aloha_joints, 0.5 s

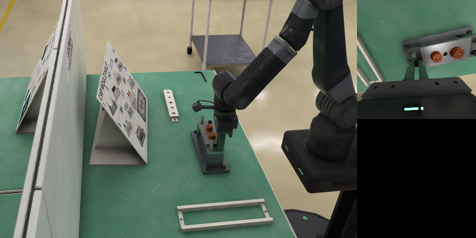R joints -9 32 107 0 41 17, 449 -3 89, 0 0 -100, -13 -99 0, 11. Torso joints 444. Base. Camera 797 1026 917, -16 -81 -56, -99 17 4
[-0.162, 0.553, 1.867, -0.001, 0.723, 0.294, 0.10, 0.444, 0.000, 0.000, 0.000]

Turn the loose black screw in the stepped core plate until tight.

[-0.166, 0.553, 1.871, -0.008, 0.719, 1.420, 0.00, 0.444, 0.000, 0.000, 0.000]
